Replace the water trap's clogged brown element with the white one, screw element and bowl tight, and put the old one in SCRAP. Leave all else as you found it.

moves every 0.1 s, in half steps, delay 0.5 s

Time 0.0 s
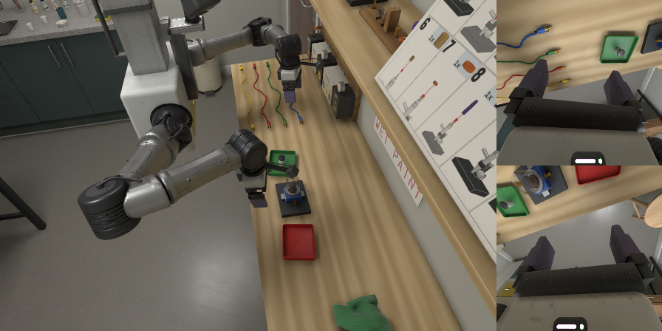C548 R491686397512599510492511401094e416636351 L524691512509599488471491405094e498668593

hold
B500497495
B500489483
B500479467
B501469452
B502461441
B504457434
B506456432
B508458433
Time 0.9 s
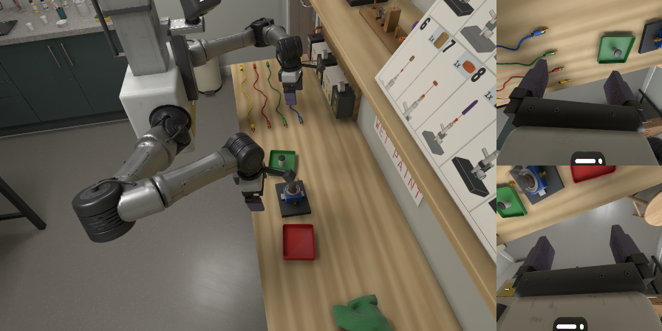C548 R488686393512599510488511401094e413636350 L525691506509599488467491406094e500668589

B510463440
B509470451
B507479465
B504489481
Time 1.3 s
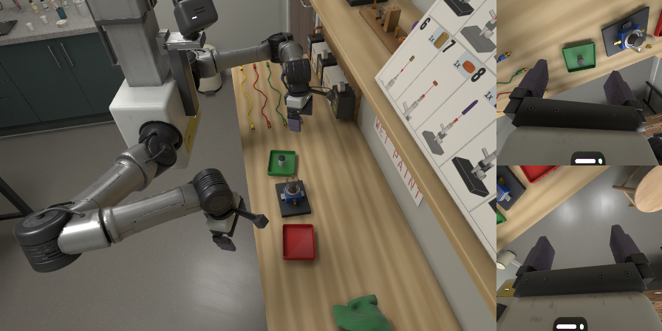C548 R471686362514599507471511405094e390636335 L527691467506599486451491413094e517668557

hold
hold
hold
hold
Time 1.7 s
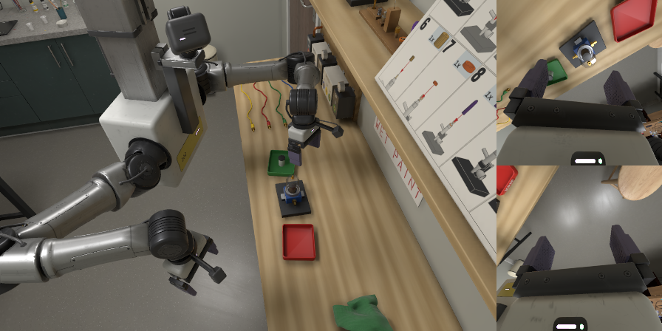C548 R451686336515599505454511412094e363636323 L525691429504599486436491424094e532668514

hold
hold
hold
L485512501495504490500
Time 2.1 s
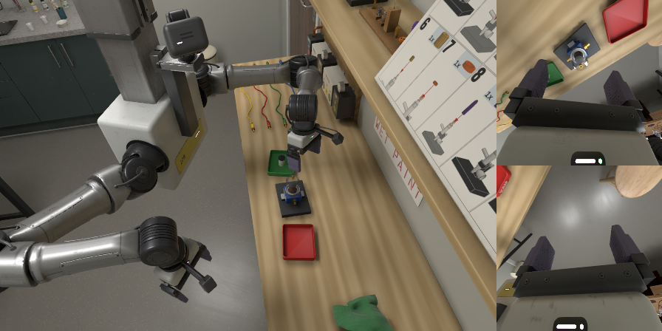C548 R450686336515599505453511412094e362636323 L525691428504599486435491424094e533668513

L470526502493510483500
L464544504506516489500
L466556505520520503500
L475550504525518513500
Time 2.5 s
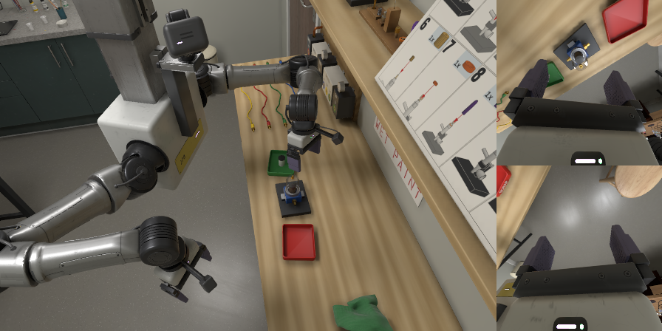C548 R450686336515599505453511412094e362636323 L525691428504599486435491424094e533668512

L485536505524518515500
L492520504516550510500
L497508501505588504500
L500500500500606500500
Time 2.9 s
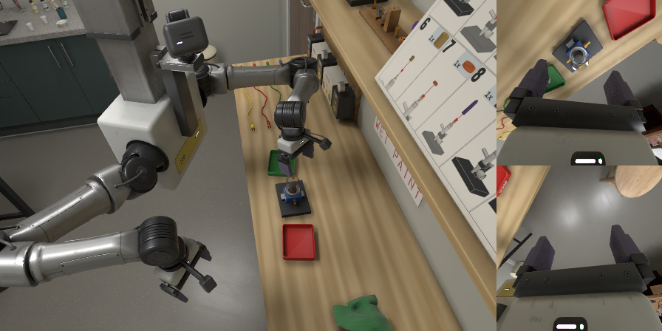C548 R450686336515599505453511412094e362636323 L518700428508599489427499432094e533671511

L502500501500610500500
L500500500500610500500
L500500500500610500500
L500498500500610500500
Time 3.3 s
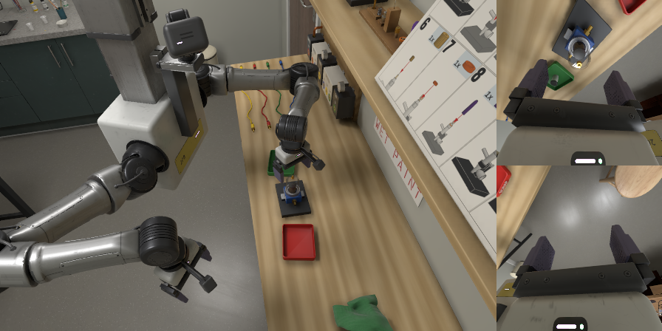C548 R450686335515599505453511412094e362636323 L516705429500600500407500464094e533673508

L500500500500602500500
L500502500500564500500
hold
hold
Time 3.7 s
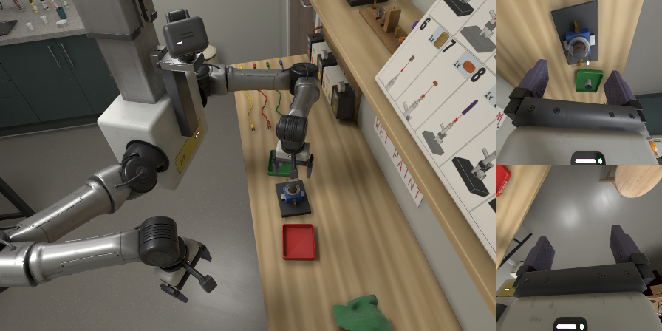C548 R450686335515599505453511412094e362636323 L516705429500600500410500544094e533673508

L500500500500500500500
hold
hold
L500520500500500500467
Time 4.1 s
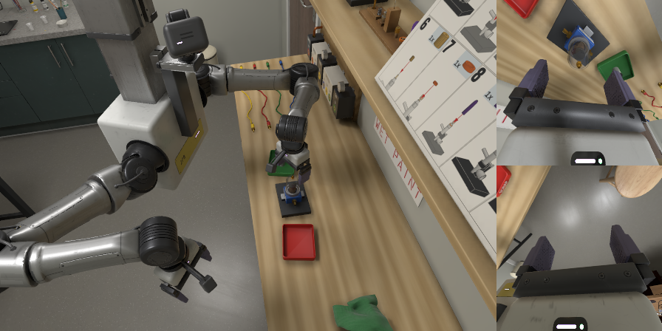C548 R450686335515599505453511412094e362636323 L516705429500600500442500581094e533673508

L500540500
L500556500
L500562500
L500556500
L500546500
L500532500
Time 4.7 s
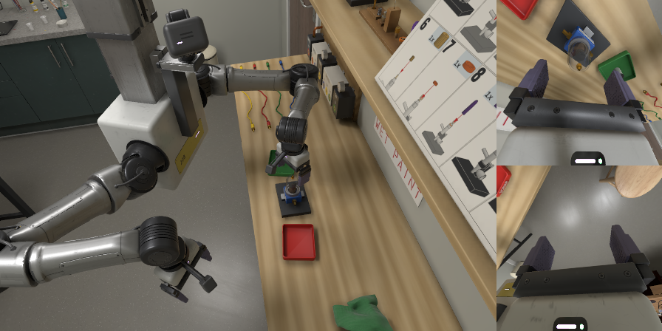C548 R450686335515599505453511412094e362636323 L516710429500600500442500581094e532676508

L500520500
L502510501
hold
hold
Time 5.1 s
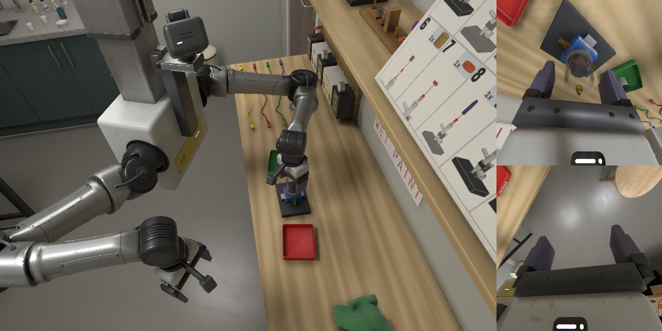C548 R450686335515599505453511412094e362636323 L516720429500600500442500582069e532681509

L498500499500500500460
L498500499500500500460
L500500500500500500460
hold
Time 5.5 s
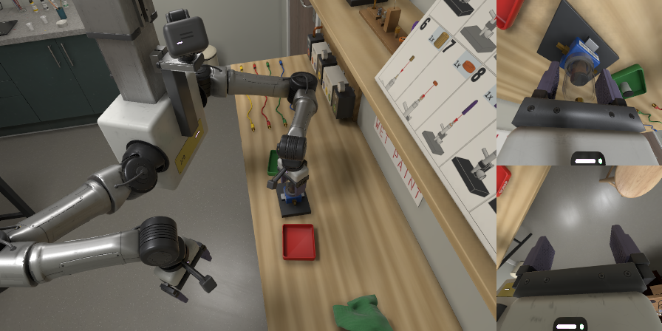C548 R450686335515599505453511412094e362636323 L516724429500600500442500581061e532684509

L500500500500500500460
L500500500500500500460
L500500500500500500490
L500500500500500500490
L500500500500500500490
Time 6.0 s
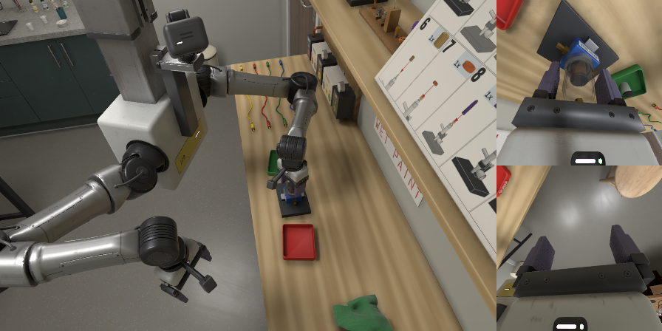C548 R450686335515599505453511412094e362636323 L516724429500600500442500581055e531684509

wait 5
L500500500500456500500
L500500500500412500500
L500500500500396500500
L500500500500394500500
L500500500500394500500
